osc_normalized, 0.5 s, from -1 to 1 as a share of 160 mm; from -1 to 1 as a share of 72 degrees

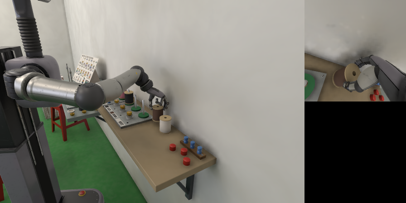R 578 -6 90, 0 1 -100, 100 -8 0, 47, tips 13 10 104, 19 69 105, 5 70 105, -8 35 47. Base. Camera 491 -835 462, 7 92 -38, 100 -7 -1

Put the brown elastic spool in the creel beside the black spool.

[-0.049, 0.062, 0.323, -0.002, 0.000, 0.049, 0.20, 0.000, 0.000, 0.000, 0.000, 0.000, 0.000, 0.000, 0.000, 0.000, 0.000, 0.006, -0.005, 0.000, 0.000, 0.000]
